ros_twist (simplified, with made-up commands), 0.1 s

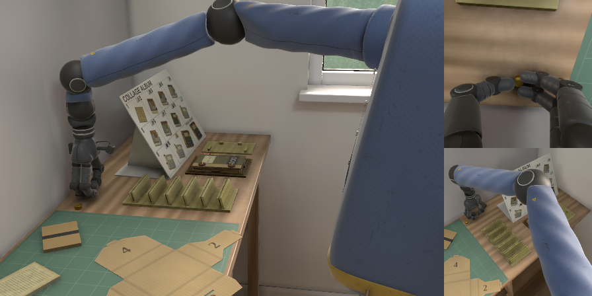R 988 -90 9, 0 0 -100, -36 93 0, 7, tips 0 -17 159, 15 13 160, -15 10 160. Base. Camera -86 861 654, 51 -79 -35, -85 -53 -2

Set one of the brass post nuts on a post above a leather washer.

twist: {linear: {x: 0.001, y: 0.000, z: 0.059}, angular: {x: 0.00, y: 0.00, z: 0.00}}
gripper: {position: 0.000}
thumb: {thumb_x: 0.000, thumb_y: 0.000, thumb_z: 0.000}
index: {index_x: 0.000, index_y: 0.000, index_z: 0.000}
middle: {middle_x: 0.000, middle_y: 0.000, middle_z: 0.000}
cmd_vel: {linear: {x: 0.000, y: 0.000}, angular: {z: 0.00}}
